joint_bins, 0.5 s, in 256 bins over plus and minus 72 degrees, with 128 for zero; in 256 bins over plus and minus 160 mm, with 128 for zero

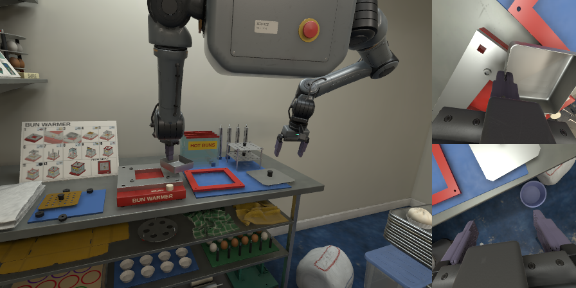R joints 74 56 -119 136 -55 -55 157, 295 -225 217, 34 1 -94, 0 -100 -1, 94. L joints 15 2 11 77 -31 -92 -30, 512 289 122, 0 0 -100, -76 -65 0, 2. Torso joints 674. Base. Camera -614 198 482, 96 -12 -25, -11 -99 5

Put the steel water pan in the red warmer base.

128 128 128 128 128 128 128 255 129 137 149 122 101 132 90 1 128 128 128 128
